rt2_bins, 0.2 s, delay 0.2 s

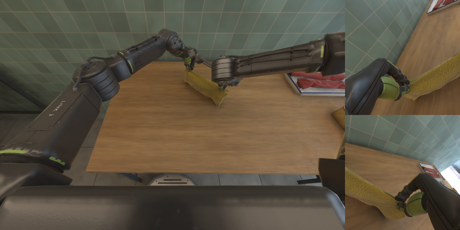R 521 -233 124, 15 -9 -99, 70 -70 17, 0, tips 11 34 125, 24 48 125, 6 51 126, -10 43 56, -22 42 51. L 660 -95 122, 7 -13 -99, -70 70 -15, 0, tips 17 -36 125, 24 -51 126, 7 -52 125, -10 -43 56, -22 -42 51. Base. Head 0 57. Camera 94 -2 546, 54 0 -84, 0 -100 0

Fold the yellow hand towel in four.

0 126 131 127 128 127 128 255 128 128 128 128 128 128 128 128 128 128 128 128 128 128 128 125 131 127 128 128 128 255 128 128 128 128 128 128 128 128 128 128 128 128 128 128 128 128 128 128 128 128
